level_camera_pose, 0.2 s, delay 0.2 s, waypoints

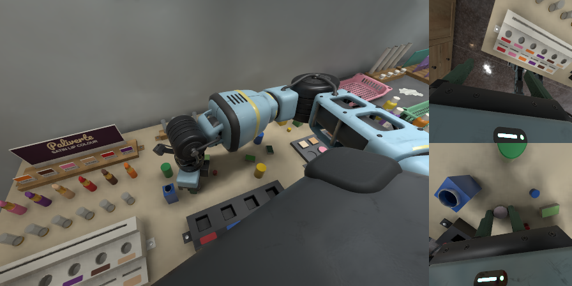R -60 458 224, -1 100 0, 11 0 99, 34. L -422 279 -100, 0 100 0, 85 0 53, 110. Base. Head -32 50. Camera 1257, 0 77 64, 100 0 0
R485614306499600500511500599034 L395570225500600500585500553110 B500500500 E500500

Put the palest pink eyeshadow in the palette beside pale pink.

R485614306499600500512500599027 E502500
